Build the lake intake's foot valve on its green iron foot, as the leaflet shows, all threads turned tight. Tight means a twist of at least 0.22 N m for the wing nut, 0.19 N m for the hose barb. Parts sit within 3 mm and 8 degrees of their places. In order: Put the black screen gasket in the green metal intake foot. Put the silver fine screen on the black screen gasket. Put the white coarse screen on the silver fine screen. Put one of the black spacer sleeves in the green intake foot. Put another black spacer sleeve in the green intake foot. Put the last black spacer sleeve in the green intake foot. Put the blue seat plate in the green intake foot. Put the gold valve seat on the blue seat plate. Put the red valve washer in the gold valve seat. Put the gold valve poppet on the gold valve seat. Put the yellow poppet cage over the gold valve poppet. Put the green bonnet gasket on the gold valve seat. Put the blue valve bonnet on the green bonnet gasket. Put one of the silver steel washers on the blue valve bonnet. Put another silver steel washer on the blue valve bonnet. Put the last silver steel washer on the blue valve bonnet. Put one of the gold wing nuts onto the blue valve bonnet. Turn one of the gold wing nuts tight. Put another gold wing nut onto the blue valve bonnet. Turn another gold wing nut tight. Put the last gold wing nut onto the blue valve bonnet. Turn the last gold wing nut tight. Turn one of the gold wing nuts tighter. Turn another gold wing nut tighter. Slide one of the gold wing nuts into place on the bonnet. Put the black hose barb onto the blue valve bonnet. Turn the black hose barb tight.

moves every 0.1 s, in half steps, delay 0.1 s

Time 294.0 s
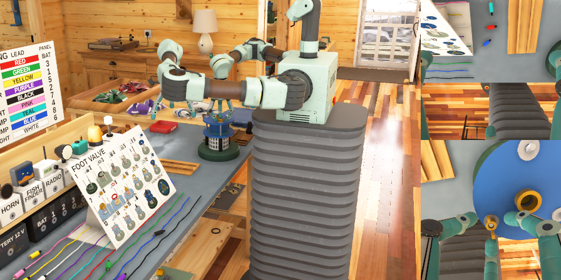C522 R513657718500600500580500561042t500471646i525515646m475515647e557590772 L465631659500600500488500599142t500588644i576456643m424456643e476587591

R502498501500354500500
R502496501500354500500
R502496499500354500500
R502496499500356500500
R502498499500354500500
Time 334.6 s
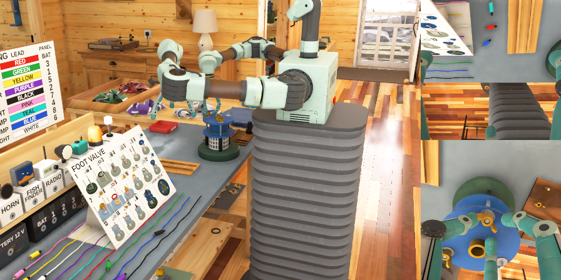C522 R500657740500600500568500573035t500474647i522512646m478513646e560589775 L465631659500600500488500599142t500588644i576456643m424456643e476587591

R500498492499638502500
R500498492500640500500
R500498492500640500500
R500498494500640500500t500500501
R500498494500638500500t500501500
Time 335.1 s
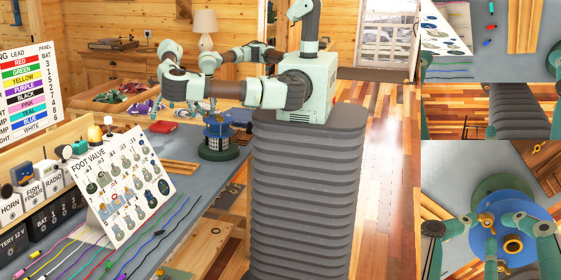C522 R499657738500600500598500480036t500473647i522512646m478513646e560595775 L465631659500600500488500599142t500588644i576456643m424456643e476587591

R498498493500638500500
R497498495500638500500
R497498495500638500500
R497498497500640500500
R497498497500640500500t500501499
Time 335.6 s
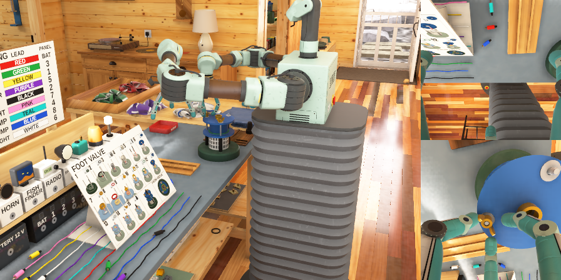C522 R498657737500600500525500403035t500474647i522512646m478513646e558602774 L465631659500600500488500599142t500588644i576456643m424456643e476587591

R497498497500638500500
R497498497500630500500
R499498498500594500500
hold
Rt500501500
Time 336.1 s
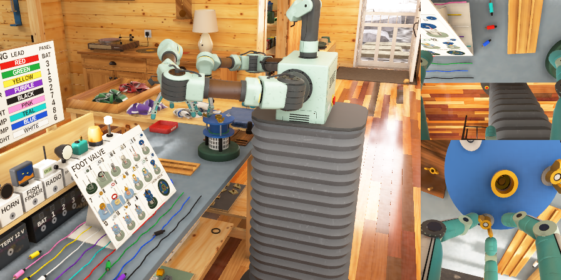C522 R497657737500600500444500417035t500474646i522512646m478513646e557607772 L465631659500600500488500599142t500588644i576456643m424456643e476587591

hold
Rt500501500
hold
R502496499500492500500t500492500i508505500m493504500
R502494499500478500500t500490500
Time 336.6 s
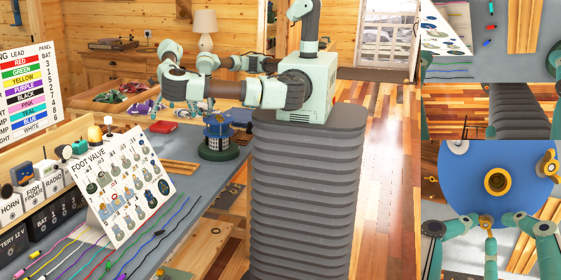C522 R497657737500600500438500422035t500474646i522512646m478513646e557608772 L465631659500600500488500599142t500588644i576456643m424456643e476587591

R502486499500472500500t500489499
R501470498t500496500
R505456506500476500500t500501500
R510448515500460500500
R520454531500434500500
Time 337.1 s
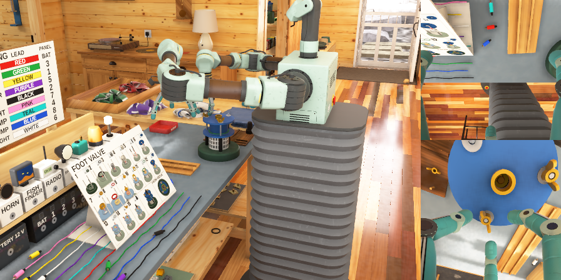C522 R497654737500600500450500413053t500464646i530517646m471517646e557604773 L465631659500600500488500599142t500588644i576456643m424456643e476587591

R525470543500412500500
R529488550500396500500
R530502553500390500500
R532510555500386500500
R530514555500386500500
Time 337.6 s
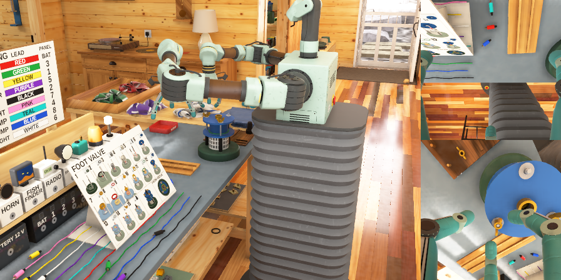C522 R501649746500600500510500401052t500466646i530517646m471517646e565596777 L465631659500600500488500599142t500588644i576456643m424456643e476587591

R530516553500386500500
R530518553500388500500
R532522553500388500500
R532524555502386501500
R530528555502386501500
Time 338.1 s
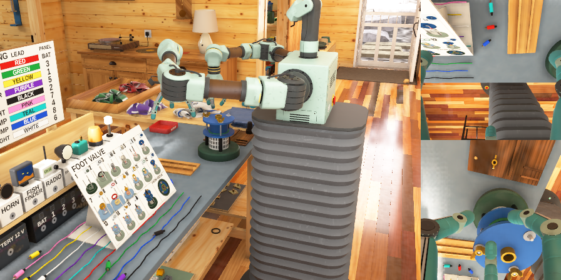C522 R508653759500600500585500448052t500466646i530517646m471517646e576593783 L465631659500600500488500599142t500588644i576456643m424456643e476587591

R530534553502386501500
R530544553500386500500
R530556553500386500500
R528574548500396500500
R524598540500412500500
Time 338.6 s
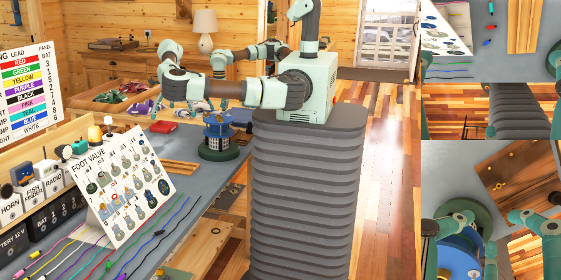C522 R514663771500600500596500528052t500466646i530517646m471517646e584595785 L465631659500600500488500599142t500588644i576456643m424456643e476587591

R517612528500438500500
R511618514502464501500
R505606504
R502588499
R502564499
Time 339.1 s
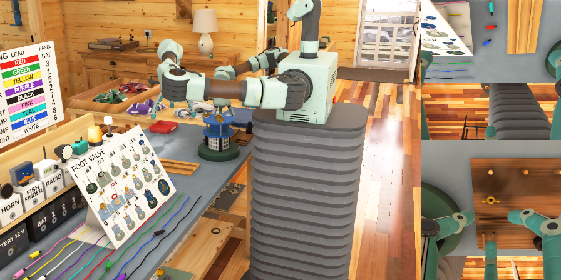C522 R517685776500600500580500560052t500466646i530517646m471517646e584604785 L465631659500600500488500599142t500588644i576456643m424456643e476587591

R503540497
R501520496
R501506496
hold
hold
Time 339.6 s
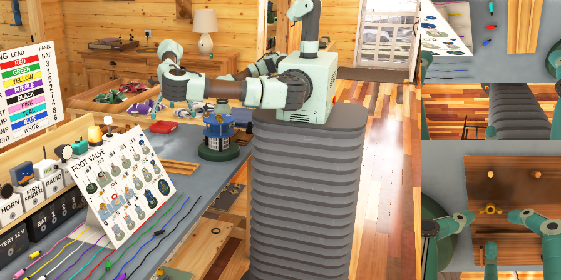C522 R517694776500600500580500560052t500466646i530517646m471517646e583609784 L465631659500600500488500599142t500588644i576456643m424456643e476587591

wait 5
R501508496
R501518496500502500500
R501524496
R501518498
R501510498
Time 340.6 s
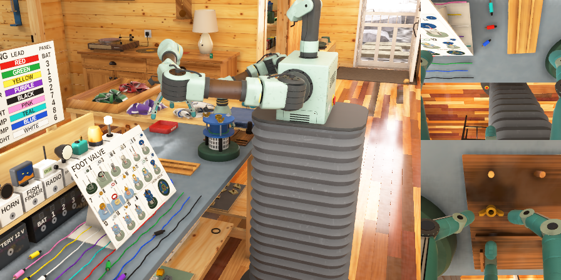C522 R517697776500600500580500560052t500466646i530517646m471517646e582610783 L465631659500600500488500599142t500588644i576456643m424456643e476587591

hold
hold
hold
Rt500504500i497498500m503498500
Ri496498500
Rt500504500i496498500m503498500
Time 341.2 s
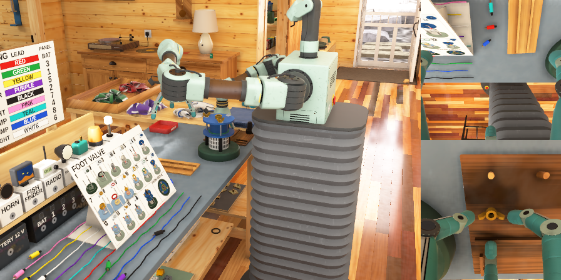C522 R517699776500600500580500560049t500468646i529517646m472516646e582611783 L465631659500600500488500599142t500588644i576456643m424456643e476587591

Rt500504500i496498500m503498500
Rt500501500i499499500m501499500
Rt500503499i496498499m504498499
Rt500501500i498499500m502499500
Rt500502499i497498499m503499499
Rt500502499i497498499m502499499
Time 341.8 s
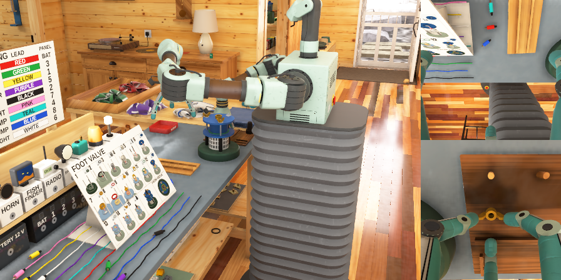C522 R517699776500600500580500560039t500473646i524514646m477514646e582611783 L465631659500600500488500599142t500588644i576456643m424456643e476587591

Rt500503499
hold
Ri498498499m501499500
Rt500502500i498497499
hold
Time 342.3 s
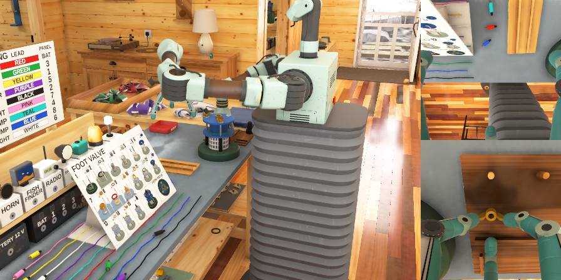C522 R517699776500600500580500560036t500474646i523514646m478513645e582611783 L465631659500600500488500599142t500588644i576456643m424456643e476587591

hold
R502488499
R502476499
R501458498m501500500
R501440496t500502500i498499500
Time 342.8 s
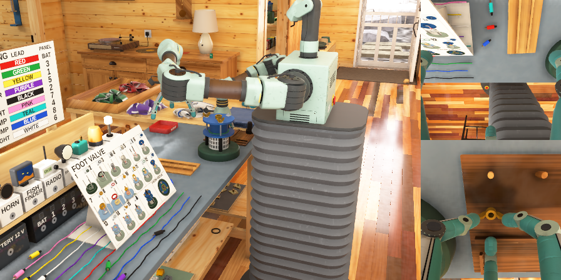C522 R517697776500600500580500560034t500475646i522512645m479512645e582610783 L465631659500600500488500599142t500588644i576456643m424456643e476587591

R501412496500498500500t500498501i502502502m498501502
R501408496
R501432498
hold
hold
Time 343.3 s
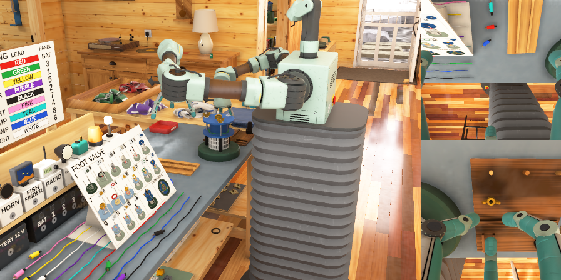C522 R517682776500600500580500560037t500474647i523513647m477513647e585603785 L465631659500600500488500599142t500588644i576456643m424456643e476587591

hold
hold
B501501500
B502503499
B502503499
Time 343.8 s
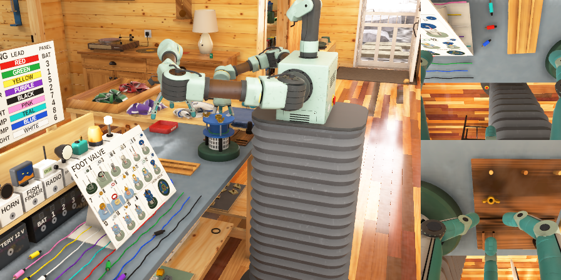C522 R517682776500600500580500560037t500474647i523513647m477513647e584603785 L465631659500600500488500599142t500588644i576456643m424456643e476587591

hold
hold
hold
hold
hold
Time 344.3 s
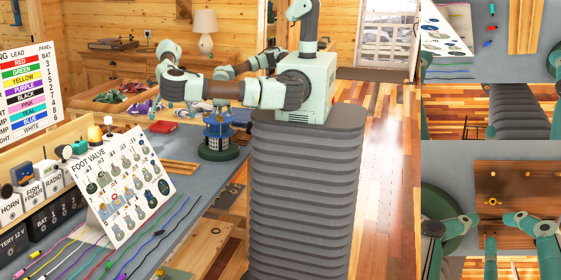C522 R516682775500600500580500560037t500474647i523513647m477513647e584602784 L464631659500600500488500599142t500588644i576456643m424456643e475587591

hold
hold
hold
hold
hold
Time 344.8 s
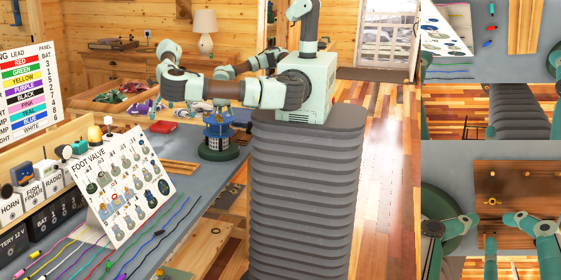C522 R516682775500600500580500560037t500474647i523513647m477513647e584603784 L464631659500600500488500599142t500588644i576456643m424456643e475587591

R502508499t500492500i506504500m493504500
R504520499500502500500
R507540498t500494500
R509550498
R508550500500502500500
R506542500
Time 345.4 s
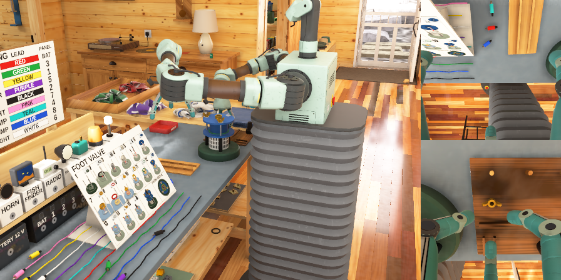C522 R517689776500600500580500559052t500466647i529517647m470517647e584607784 L464631659500600500488500599142t500588644i576456643m424456643e475587591

R504530499
R502518499
hold
R501500496
hold
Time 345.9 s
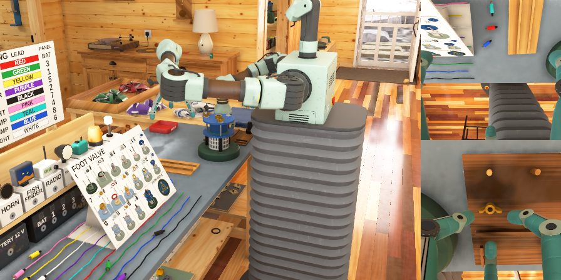C522 R518694776500600500581500559052t500466647i529517647m470517647e583609784 L464631659500600500488500599142t500588644i576456643m424456643e475587591

hold
R501510496
R501520496
R501526496
R501520496
hold
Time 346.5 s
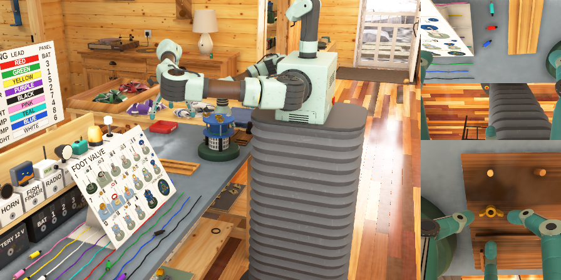C522 R518697776500600500581500559052t500466647i529517647m470517647e582611783 L464631659500600500488500599142t500588644i576456643m424456643e475587591

R501502498
hold
hold
Rt500504500i496497500m504498500
Rt500505500i495497500m505497500
Rt500505500i495497500
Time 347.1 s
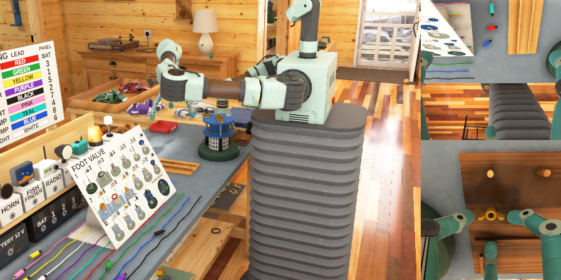C522 R517699776500600500581500559051t500467647i529517647m471517647e582612783 L464631659500600500488500599142t500588644i576456643m424456643e475587591

Rt500501499i498499499m502499499
Rt500504499i495497498m505497498
hold
hold
Ri497497499
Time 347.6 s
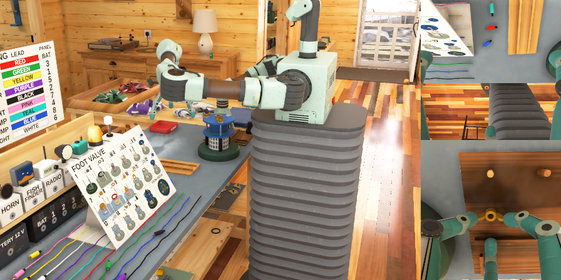C522 R517699776500600500581500559038t500472646i523514646m477513645e582612783 L464631659500600500488500599142t500588644i576456643m424456643e475587591

Ri497496499
Rt500503499
hold
R501488498
R501476498
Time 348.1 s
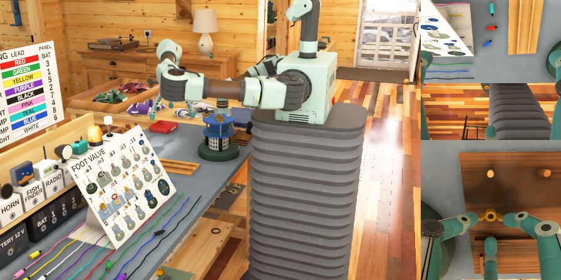C522 R517699776500600500581500559037t500472646i523514646m479512645e582612783 L464631659500600500488500599142t500588644i576456643m424456643e475587591

R501456496
R501438496
R503412497
R501386496500494500500
R502370486500474500500
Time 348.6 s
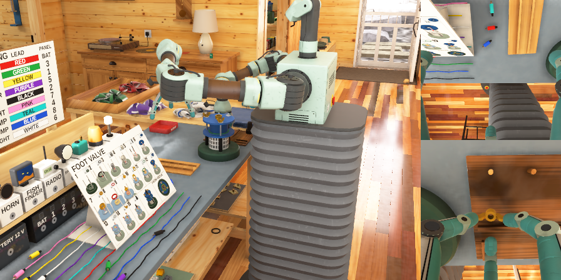C522 R517688776500600500581500559037t500472646i523514646m479512645e584607784 L464631659500600500488500599142t500588644i576456643m424456643e475587591

R504368472500448500500
R507382460500422500500
R510400453501402498500
R509420448501392498500
R509434446501386498500
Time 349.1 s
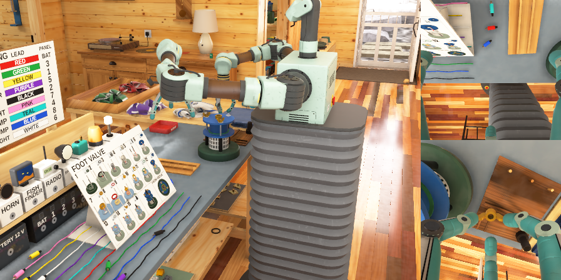C522 R518663769500600500544500590037t500472646i523514646m479512645e587594785 L464631659500600500488500599142t500588644i576456643m424456643e475587591

R507446446500386500500
R509452446500386500500
R509458446500386500500
R509460446501386498500
R509466446501386498500i498495499
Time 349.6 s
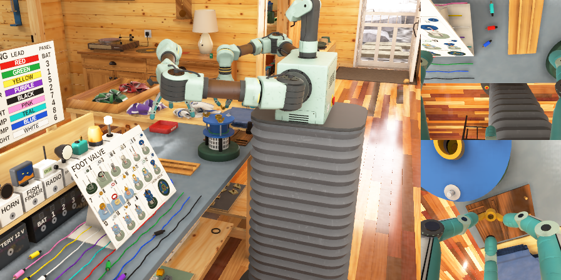C522 R520653758499600500463500593037t500472646i523514646m479512645e586586784 L464631659500600500488500599142t500588644i576456643m424456643e475587591

R507468446501386498500
R509476448500390500500
R508486452498398499500
R507500460498416499500e478484489
R505510468498434499500
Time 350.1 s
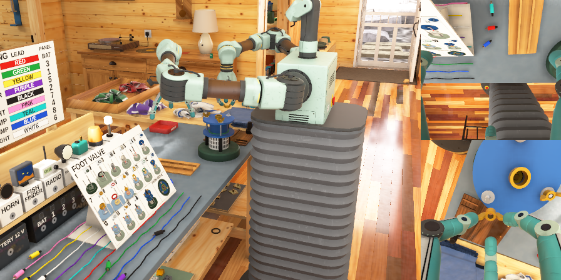C522 R522648747500600500405500532037t500472646i523514646m479512645e582579782 L464631659500600500488500599142t500588644i576456643m424456643e475587591

R504516480500458500500
R503516488
R504512495500492500500
R503504497
hold
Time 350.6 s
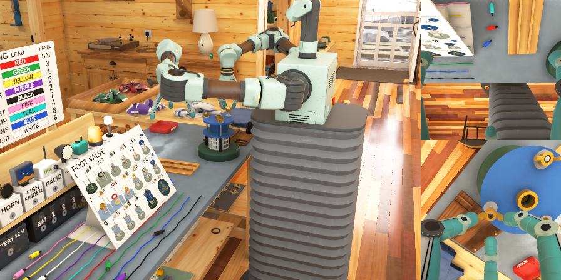C522 R522651745500600500401500513037t500472646i523514646m479512645e581579782 L464631659500600500488500599142t500588644i576456643m424456643e475587591

hold
R501498498
R501502498
R502506499
R502508499
R502510499
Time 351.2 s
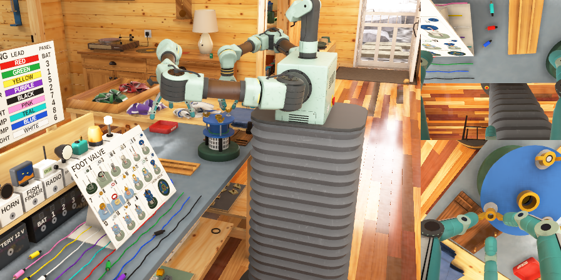C522 R522652745500600500401500513037t500472646i523514646m479512645e581580782 L464631659500600500488500599142t500588644i576456643m424456643e475587591

R502510499i497497499
R501510498
hold
hold
hold
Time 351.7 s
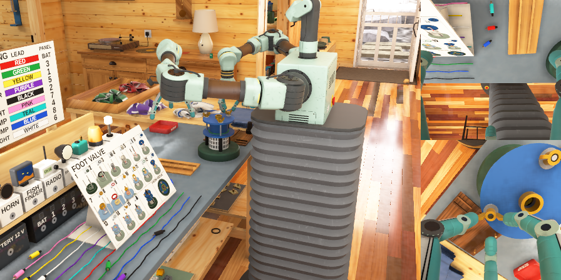C522 R522655745500600500401500513037t500472646i523514646m479512645e580581782 L464631659500600500488500599142t500588644i576456643m424456643e475587591

hold
Rt500502499i498498499
R503498497t500501500i500500501
R507500492t500498500i501501500m499501500
R510502486t500497500i503501500m497502500
R514504481502496501500
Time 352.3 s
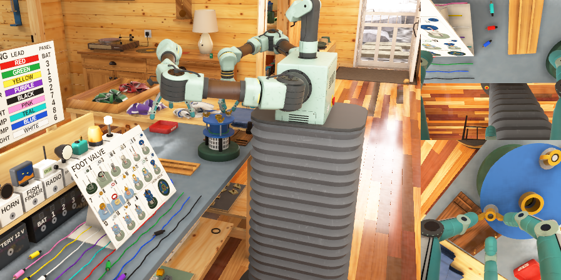C522 R522655745500600500401500514038t500472646i523515647m479512645e580581782 L464631659500600500488500599142t500588644i576456643m424456643e475587591

R516504482502492501500t500499500m498501500
R512502487i502501500m498501501
Rm497501501
Rt500499500m497502501
hold
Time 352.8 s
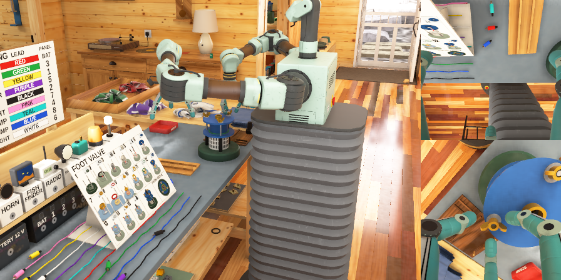C522 R524656742500600501401500510044t500469646i527516647m475514646e580582782 L464631659500600500488500599142t500588644i576456643m424456643e475587591

hold
hold
R506498502500506500500t500504501i495497500m503498501
R509498505500518500500
R508498502500540500500t500505500m504498500
R505496497500564500500t500503499i497498499m503498499
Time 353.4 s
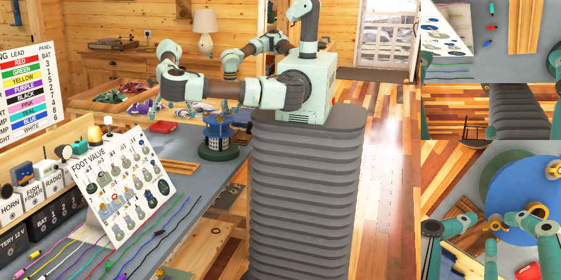C522 R525656743500600500402500519039t500472647i523514647m476514647e581582783 L464631659500600500488500599142t500588644i576456643m424456643e475587591

R502498492500594500500t500507498i492495497m508495497
R501498488500618500500t500501500i499500500m501499500
R501498488500634500500
R501498490500640500500
R498498491499642502500i499503500
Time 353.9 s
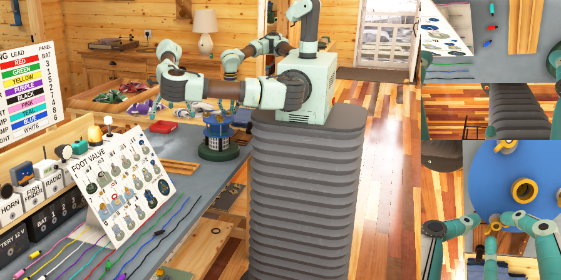C522 R525656741500600500440500580034t500475646i523511647m479512646e581585783 L464631659500600500488500599142t500588644i576456643m424456643e475587591

R496498493500642500500i499503500
R496498493500642500500i498504500
R493498494500642500500
R495498496500642500500
R494498498500642500500i498504500
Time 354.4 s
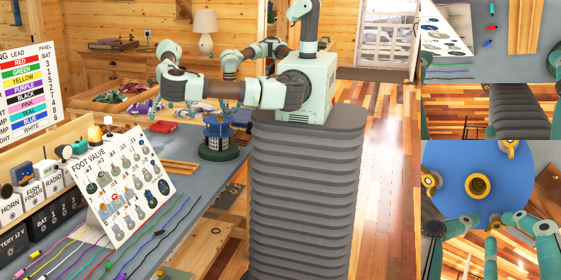C522 R524656740500600500538500592035t500475647i523512647m478512646e579590783 L464631659500600500488500599142t500588644i576456643m424456643e475587591

R494498498500642500500i497504500
R496498501500642500500
R498498501500642500500
R498498501500642500500
R498498501500642500500
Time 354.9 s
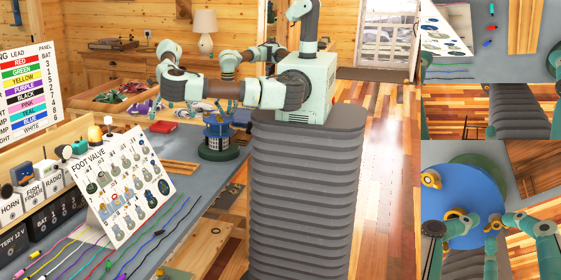C522 R522656741500600500600500503035t500475647i522513647m478512646e579597783 L464631659500600500488500599142t500588644i576456643m424456643e475587591

R498498501500642500500
R499498502501640498500
R499498502500640500500
R499498502500640500500
R501498502500642500500
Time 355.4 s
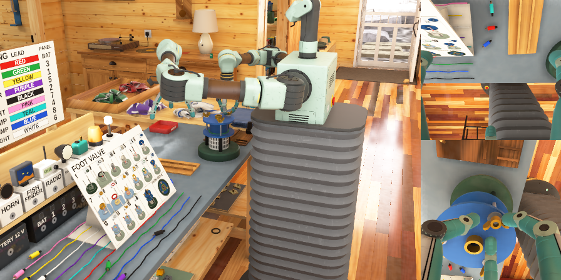C522 R521656742500600500553500415035t500475647i522513647m478512646e579603783 L464631659500600500488500599142t500588644i576456643m424456643e475587591

R501498502500642500500
R501498502500642500500
R503496503500642500500
R503496503500642500500i498502500
R506498502500640500500
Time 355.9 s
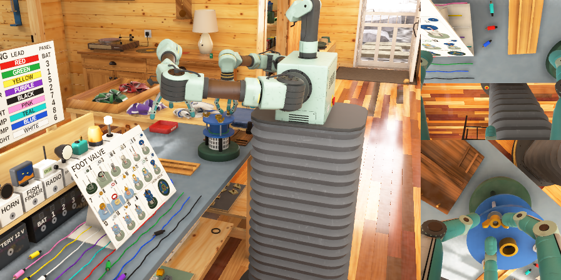C522 R522656743500600500463500407035t500475647i522513647m478512646e579608782 L464631659500600500488500599142t500588644i576456643m424456643e475587591

R506498500500640500500
R508498500502640501500
R509498498502634501500
R504498499502596501500
R502496499500552500500i497503499
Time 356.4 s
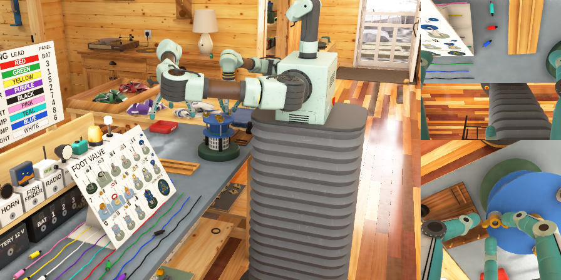C522 R524656744500600500401500488035t500475647i522512647m478512646e580616781 L464631659500600500488500599142t500588644i576456643m424456643e475587591

hold
hold
hold
Ri498503500
R499498498501494502500t500496500i501505500m497502500
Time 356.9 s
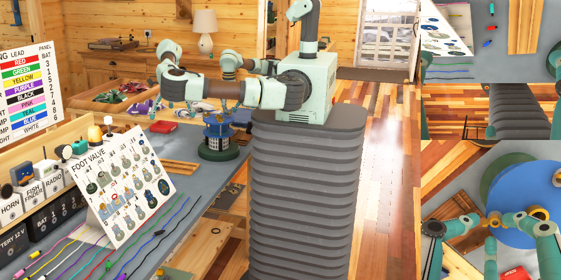C522 R524656744501600500400501496035t500475647i522513646m478512646e580617781 L464631659500600500488500599142t500588644i576456643m424456643e475587591

R498496499499472502500i502505500
R496496499500444500500t500497500i502505500m497502500
R495496494500408500500i502503500
R496498491500380500500i501499500
R499498489500362500500i501497500
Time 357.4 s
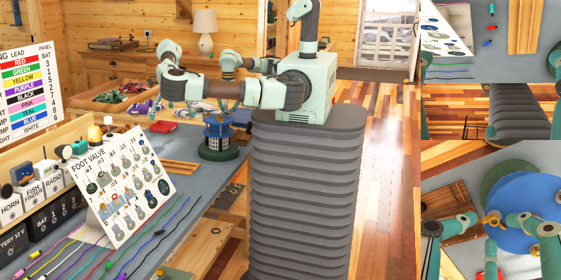C522 R523656744500600500408500460043t500471647i524518647m475514647e580615782 L464631659500600500488500599142t500588644i576456643m424456643e475587591

R501498488500356500500
R503496488500354500500
R507496492500354500500
R506496495500354500500
R505498497500354500500
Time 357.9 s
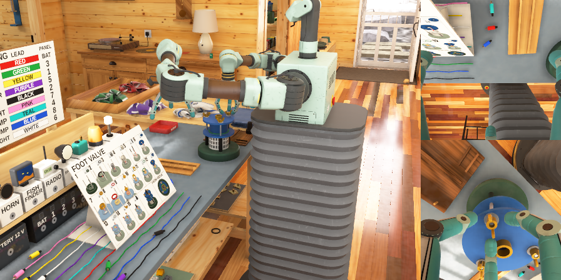C522 R523656742500600500490500401042t500471647i525515647m475515647e579607783 L464631659500600500488500599142t500588644i576456643m424456643e475587591

R503498497500354500500
R503498497500354500500
R501496498500354500500
R501496498500354500500
R501496498500356500500
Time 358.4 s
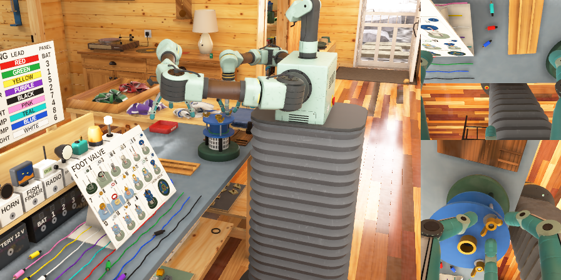C522 R523656742500600500588500453042t500471647i525515647m475515647e580599783 L464631659500600500488500599142t500588644i576456643m424456643e475587591

R503498497500356500500
R502498499500354500500
R502496499500354500500
R501496498500354500500
R501496496500354500500
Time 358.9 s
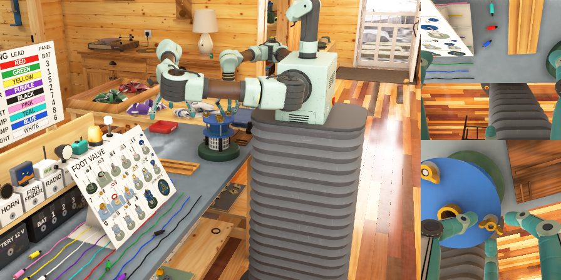C522 R523656742500600500589500545042t500471647i525515647m475515647e580595783 L464631659500600500488500599142t500588644i576456643m424456643e475587591

R501498496500354500500
R502498499500354500500
R502498499500354500500
R502496499500354500500
R501496498500354500500
